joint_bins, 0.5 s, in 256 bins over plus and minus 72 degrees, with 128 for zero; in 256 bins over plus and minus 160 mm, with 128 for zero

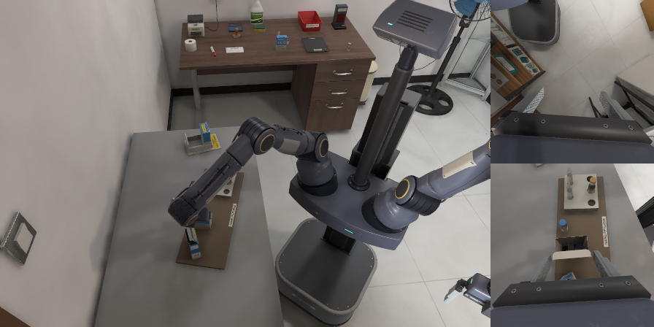R joints 0 50 -22 60 -24 90 -40, 504 -398 947, -44 -27 -86, -53 85 0, 82. L joints 21 4 0 90 -19 79 -18, 376 422 1088, 0 0 -100, 0 100 0, 110. Torso joints 508. Base. Camera 936 130 1930, -55 -40 -73, -59 81 0

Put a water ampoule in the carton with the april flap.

125 124 128 118 128 141 125 96 128 128 128 128 128 128 128 255 128 128 128 128
